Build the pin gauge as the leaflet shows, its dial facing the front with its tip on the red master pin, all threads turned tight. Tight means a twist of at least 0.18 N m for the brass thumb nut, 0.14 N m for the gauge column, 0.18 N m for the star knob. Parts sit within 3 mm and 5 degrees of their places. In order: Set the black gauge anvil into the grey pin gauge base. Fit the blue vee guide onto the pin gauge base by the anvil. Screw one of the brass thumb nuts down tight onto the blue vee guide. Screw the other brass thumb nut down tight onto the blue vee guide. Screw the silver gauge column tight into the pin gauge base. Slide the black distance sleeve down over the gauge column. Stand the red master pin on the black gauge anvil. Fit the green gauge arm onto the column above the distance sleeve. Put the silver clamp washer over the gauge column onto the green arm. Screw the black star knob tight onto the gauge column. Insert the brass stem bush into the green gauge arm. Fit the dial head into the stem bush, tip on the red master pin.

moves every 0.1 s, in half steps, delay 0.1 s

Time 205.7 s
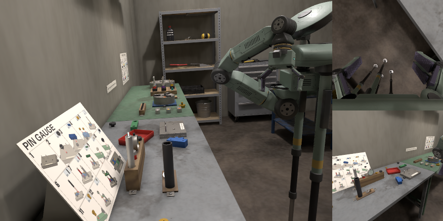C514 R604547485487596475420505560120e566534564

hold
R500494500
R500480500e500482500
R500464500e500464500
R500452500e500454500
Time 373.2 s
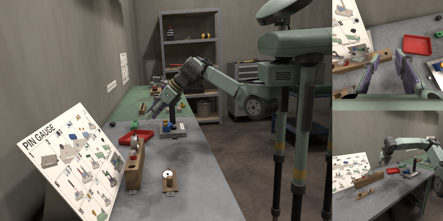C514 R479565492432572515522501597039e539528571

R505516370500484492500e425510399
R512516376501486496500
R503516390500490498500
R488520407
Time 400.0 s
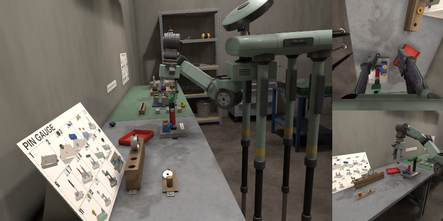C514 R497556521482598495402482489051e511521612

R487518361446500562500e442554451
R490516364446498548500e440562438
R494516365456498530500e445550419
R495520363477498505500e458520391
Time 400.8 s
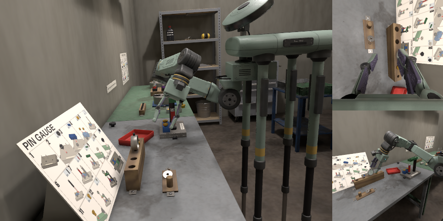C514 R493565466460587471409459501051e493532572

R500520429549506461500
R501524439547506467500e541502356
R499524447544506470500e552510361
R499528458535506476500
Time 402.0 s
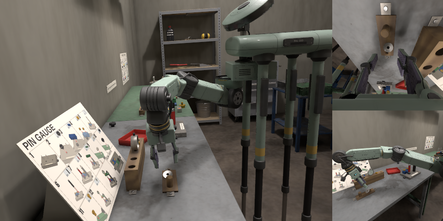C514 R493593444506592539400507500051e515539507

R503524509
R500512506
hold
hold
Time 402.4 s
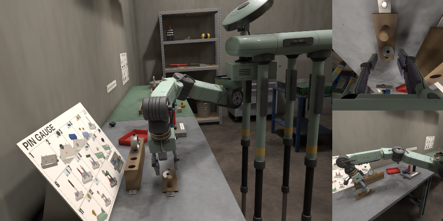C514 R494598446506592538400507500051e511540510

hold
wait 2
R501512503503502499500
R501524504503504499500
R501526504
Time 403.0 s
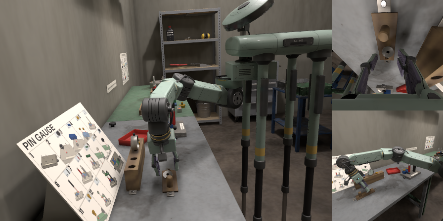C514 R494599446507592539400507501051e511541510

R500518506
R501510504
hold
hold
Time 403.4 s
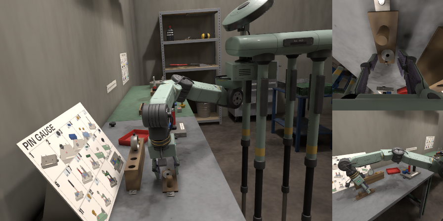C514 R494603447507592539400507502051e510542511

R500500500500500500470
hold
hold
hold
hold
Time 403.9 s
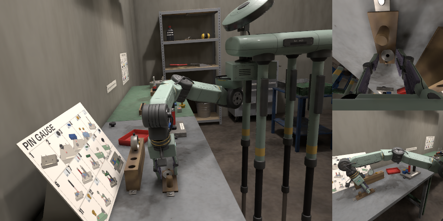C514 R494603447507592539400507502040e510542511

hold
hold
hold
hold
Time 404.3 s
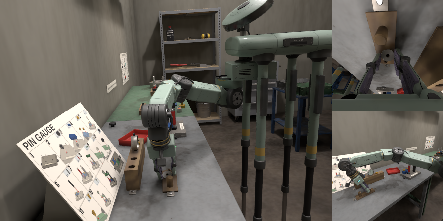C514 R493603447507592539400507502032e510542511

R504500499501500498500
hold
hold
R506476502
R506450502
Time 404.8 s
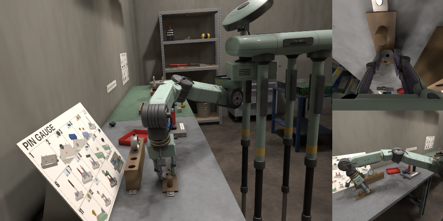C514 R493602447507592539400507503032e510543511

R501420504
R500404513497500501500
R503408537496500501500
R503424566494500500500
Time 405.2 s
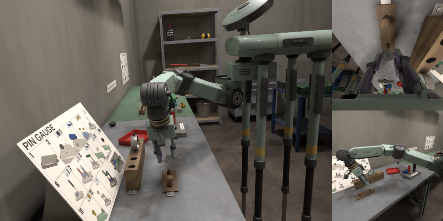C514 R494585449507592538400507502032e511536513

R502444595492500499500e467424620
R505458618489500501500e457440644
R509466627489500501500e449478654
R506468628490500499500e451506650
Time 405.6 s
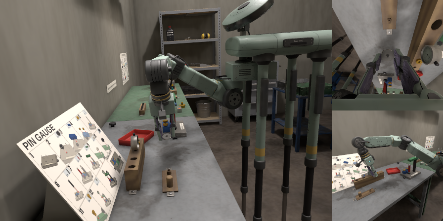C514 R495574470505595531400505501032e505521536

R504470628492500499500e471504644
R505470630492500499500e490496646
R507470631492500499500e493514643
R506470628490500499500e501524637
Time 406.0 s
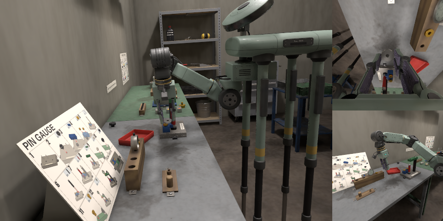C514 R497567497504597523400504500032e498521569

R505470632489500501500
R506470628491500501500e542504636
R507470631491500501500e554508636
R507472626490498499500e554526625
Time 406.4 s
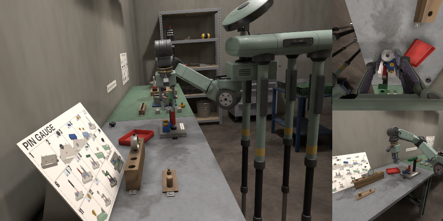C514 R498561525502599515400502500032e503524599

R504472628490498499500e566526621
R505470630491500501500e586516617
R507468631491500501500e608504612
R507470626491500501500e620500596
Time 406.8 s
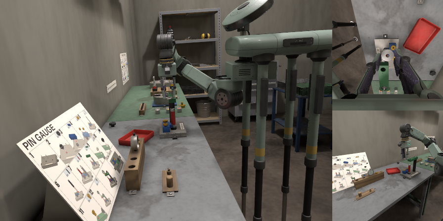C514 R500554552501600507400501499032e517528625

R505470630492500499500e630498585
R507472626494498500500e630492564
R505480611496498501500e613494546
R505492588e587496529
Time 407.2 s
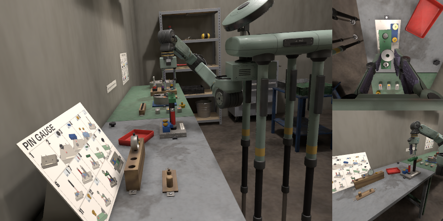C514 R501548578500600501400500498032e544528643

R501508555500500500500e553504518
R499520527
R499520508
R499512502
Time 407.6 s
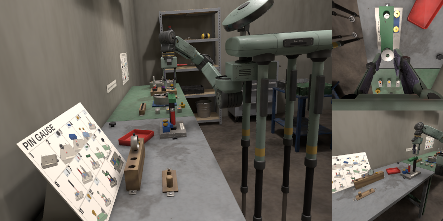C514 R501550588500600500400500498032e556529647

R500504500
hold
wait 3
R503510499
R503518499
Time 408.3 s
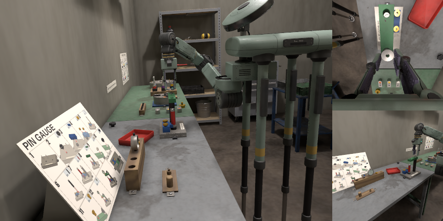C514 R501551588500600500400500498032e556530648

R503520499e511502504
R500518500e518492502
R500516500e521486499
R500514500e517490499
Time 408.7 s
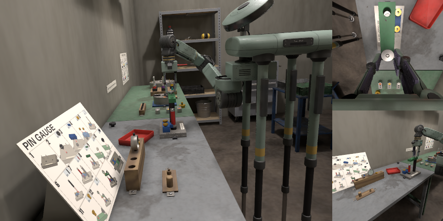C514 R502555588500600500400500498032e558530648

R500510500e511496499
R500506500
hold
hold
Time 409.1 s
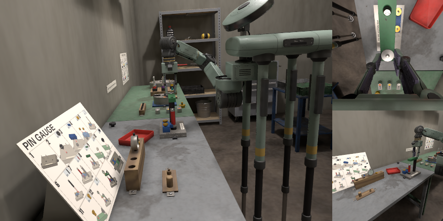C514 R502557588500600500400500498032e561528648

R500502500500500500510
R500500500500500500513
hold
hold
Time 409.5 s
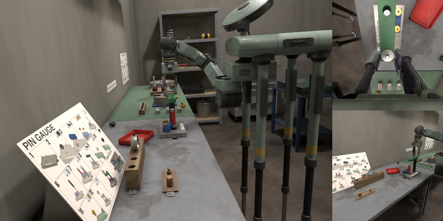C514 R502557588500600500400500498040e561528648

hold
R500496500
R500478500
R500456500
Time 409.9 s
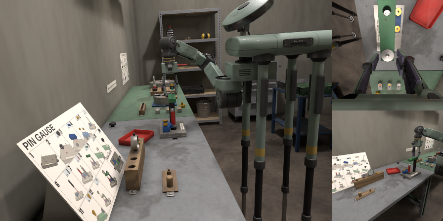C514 R502556588500600500400500498046e561528648

R495444503e480486489
R487446508501500503500
R463476522504500508500
R442510536505500516516
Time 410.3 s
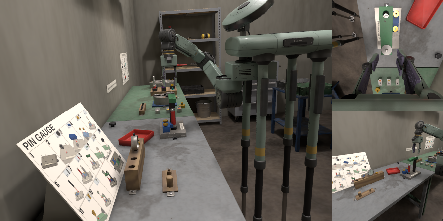C514 R501547589499600500400499498045e558525646

R418536551513500538500
R400552562520500559500
R393558562526502569500
R388560558527502572500
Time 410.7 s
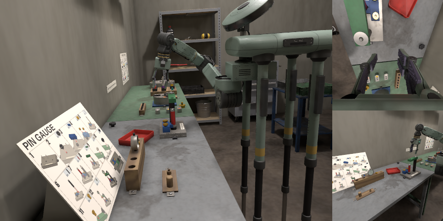C514 R485552599475596509403475497057e559532650

R385558548520500555500
R386560540511498531500
R385564529498498499500
R388564520489498471500
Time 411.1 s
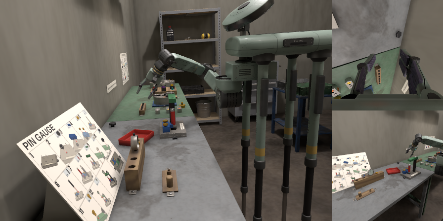C514 R461564609442579521419442492061e560544654

R398558510482500454500
R410552500480500447500
R418546492481500448500
R420544488485500455500
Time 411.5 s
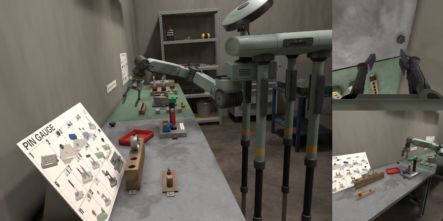C514 R439576612468594511405468497061e536545646

R424542488489500463500
R423544491491500470500
R418552498495500484500
R427556505
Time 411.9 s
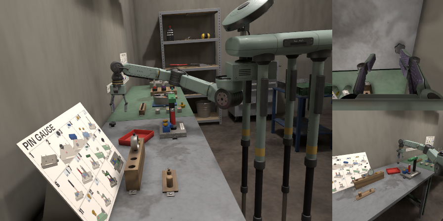C514 R422585610497600501400497498061e510546627

R454550506500500500500
R480536504
R493522502
R498510499
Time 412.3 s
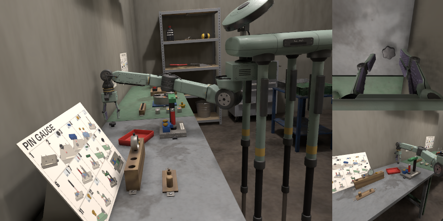C514 R412596611501600499400501499061e500551615

hold
hold
hold
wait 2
R497518501
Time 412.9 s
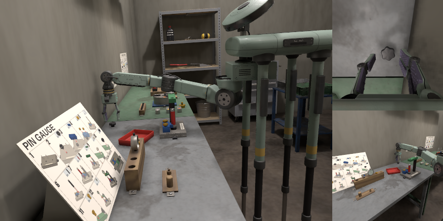C514 R412597611500600500400500498062e501552616

R497534501502500501500
R497538501
R500528500
R500516500
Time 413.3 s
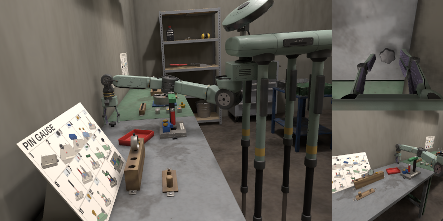C514 R411602611500600500400500498062e501554617

hold
hold
R500500500500498500468
hold
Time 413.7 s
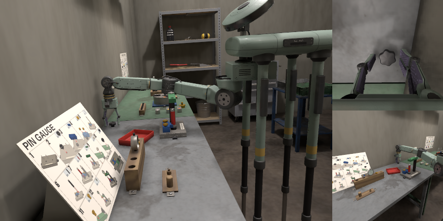C514 R411604611500600501400500498062e501556617

hold
hold
hold
hold
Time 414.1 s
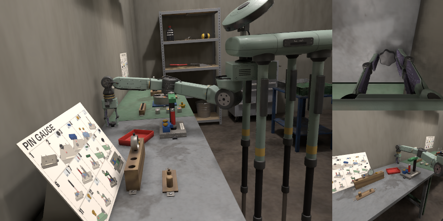C514 R411604612500600501400500498040e501556617

hold
hold
hold
hold
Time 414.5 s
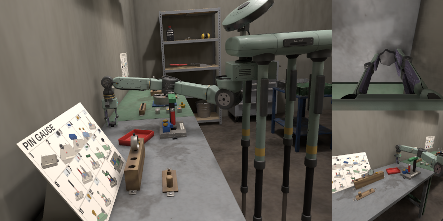C514 R411604612500600501400500498039e501556617

R503476499
R508450496500498500500
R532432487500486500500
R561428476500468500500
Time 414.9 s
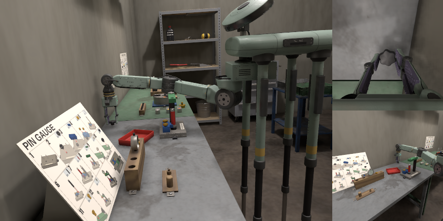C514 R412600611500600501400500497039e501553617

R583430458498444499500
R597434442499426497500e558458553
R604438433499416496500e557458544
R608438435499412496500
